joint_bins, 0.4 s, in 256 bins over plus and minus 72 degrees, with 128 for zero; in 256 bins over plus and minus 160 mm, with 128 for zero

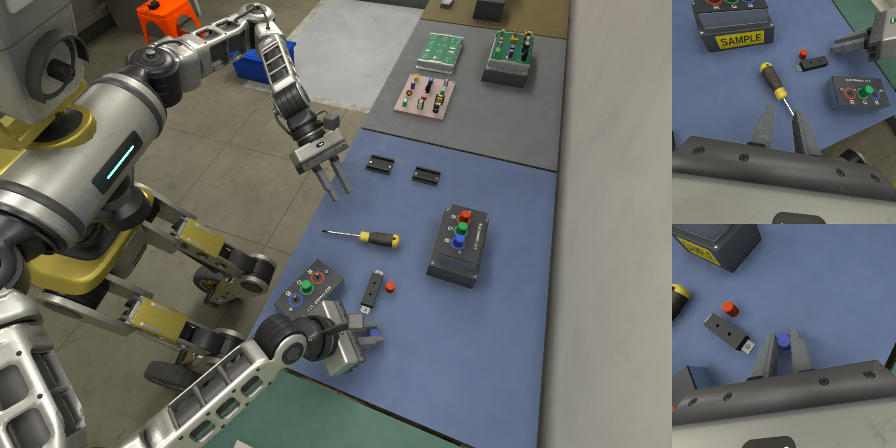R joints 56 43 -70 103 -136 48 29, 548 -97 718, 61 41 -68, 56 -83 0, 17. L joints 73 73 -84 133 -123 43 31, 431 162 796, 57 -47 -67, -64 -77 0, 25. Torso joints 234. Base. Camera 561 -324 1382, -17 56 -81, 97 23 -4

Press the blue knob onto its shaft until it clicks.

134 134 130 138 143 132 117 20 128 128 128 128 128 128 128 57 128 128 128 128
